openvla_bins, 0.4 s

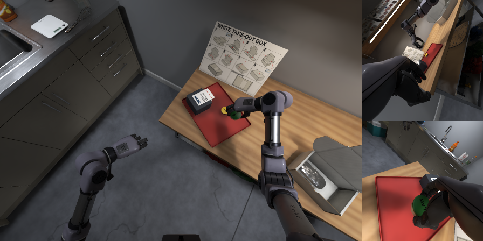R 291 -29 748, 0 36 93, -95 -30 12, 49, tips 15 15 124, 23 78 125, 5 79 125, -12 42 56, -28 39 51. L -198 114 670, 14 -8 99, -91 39 16, 31, tips 15 -24 124, 22 -69 125, 5 -70 125, -11 -40 66, -27 -38 59. Base. Head 0 69. Camera 808, 0 -36 -93

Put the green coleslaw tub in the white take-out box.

128 128 128 128 128 127 91 128 128 128 128 128 128 128 128 128 128 128 128 128 128 128 128 128 128 128 128 128 82 128 128 128 128 128 128 128 128 128 128 128 128 128 128 128 127 127 128 128 128
